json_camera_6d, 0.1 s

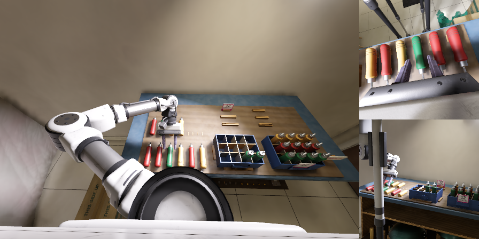R -50 137 633, -1 98 22, -100 -1 2, 43. Base. Camera 1448, 0 -61 -79
{"arm": {"position": [-0.050, 0.137, 0.633], "rotation": [-0.024, 0.215, -0.976, -1.000, -0.013, 0.022], "gripper": 0.043}, "base": [0.000, 0.000, 0.000]}

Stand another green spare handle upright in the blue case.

{"arm": {"position": [-0.050, 0.149, 0.650], "rotation": [-0.026, 0.216, -0.976, -1.000, -0.014, 0.023], "gripper": 0.043}, "base": [0.000, 0.000, 0.000]}
